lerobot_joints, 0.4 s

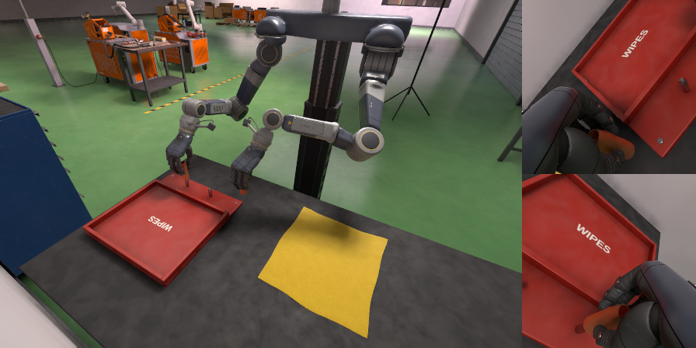R joints 65 32 -60 91 29 -69 -1, 527 -337 101, 0 0 -100, 100 -1 0, 17, tips 15 29 124, 21 61 126, 4 62 126, -12 55 122, -27 57 109. L joints 6 52 -74 83 22 -73 50, 509 -79 128, 0 0 -100, -94 35 0, 17, tips 15 -31 124, 21 -63 125, 4 -63 125, -12 -58 122, -27 -60 109. Torso joints 650. Base. Camera 1064 283 654, -71 -37 -59, -48 88 3
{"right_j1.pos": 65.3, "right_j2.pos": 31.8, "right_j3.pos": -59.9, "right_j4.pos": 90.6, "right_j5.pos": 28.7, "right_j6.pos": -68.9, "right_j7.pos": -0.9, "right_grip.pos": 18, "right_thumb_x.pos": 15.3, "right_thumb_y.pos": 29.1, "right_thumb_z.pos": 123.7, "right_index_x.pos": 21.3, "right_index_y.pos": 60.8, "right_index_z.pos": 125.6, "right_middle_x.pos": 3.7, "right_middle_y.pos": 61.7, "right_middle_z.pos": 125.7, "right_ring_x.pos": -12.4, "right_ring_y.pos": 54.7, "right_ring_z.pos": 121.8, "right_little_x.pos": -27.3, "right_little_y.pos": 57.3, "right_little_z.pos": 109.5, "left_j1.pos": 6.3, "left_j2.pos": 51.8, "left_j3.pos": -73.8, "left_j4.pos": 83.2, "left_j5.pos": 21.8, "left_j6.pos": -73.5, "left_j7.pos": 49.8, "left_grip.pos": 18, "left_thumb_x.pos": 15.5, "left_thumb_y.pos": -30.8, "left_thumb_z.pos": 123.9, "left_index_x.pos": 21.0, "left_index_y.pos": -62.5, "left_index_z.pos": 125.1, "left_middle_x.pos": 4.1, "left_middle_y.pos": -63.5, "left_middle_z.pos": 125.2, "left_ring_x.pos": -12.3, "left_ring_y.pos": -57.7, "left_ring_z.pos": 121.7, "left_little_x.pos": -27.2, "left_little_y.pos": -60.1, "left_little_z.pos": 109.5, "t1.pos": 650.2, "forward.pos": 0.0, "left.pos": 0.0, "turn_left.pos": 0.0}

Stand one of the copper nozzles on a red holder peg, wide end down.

{"right_j1.pos": 66.3, "right_j2.pos": 28.5, "right_j3.pos": -60.7, "right_j4.pos": 87.7, "right_j5.pos": 27.1, "right_j6.pos": -63.9, "right_j7.pos": -3.4, "right_grip.pos": 2, "right_thumb_x.pos": 15.6, "right_thumb_y.pos": 41.5, "right_thumb_z.pos": 120.1, "right_index_x.pos": 20.7, "right_index_y.pos": 53.5, "right_index_z.pos": 123.2, "right_middle_x.pos": 4.2, "right_middle_y.pos": 55.7, "right_middle_z.pos": 123.4, "right_ring_x.pos": -12.4, "right_ring_y.pos": 55.5, "right_ring_z.pos": 121.8, "right_little_x.pos": -27.1, "right_little_y.pos": 57.7, "right_little_z.pos": 109.5, "left_j1.pos": 6.3, "left_j2.pos": 51.8, "left_j3.pos": -73.8, "left_j4.pos": 83.2, "left_j5.pos": 21.8, "left_j6.pos": -73.5, "left_j7.pos": 49.8, "left_grip.pos": 2, "left_thumb_x.pos": 16.3, "left_thumb_y.pos": -42.4, "left_thumb_z.pos": 120.8, "left_index_x.pos": 20.4, "left_index_y.pos": -54.6, "left_index_z.pos": 122.7, "left_middle_x.pos": 4.5, "left_middle_y.pos": -57.9, "left_middle_z.pos": 123.2, "left_ring_x.pos": -12.4, "left_ring_y.pos": -58.1, "left_ring_z.pos": 121.7, "left_little_x.pos": -27.0, "left_little_y.pos": -60.1, "left_little_z.pos": 109.5, "t1.pos": 650.3, "forward.pos": 0.0, "left.pos": 0.0, "turn_left.pos": 0.0}
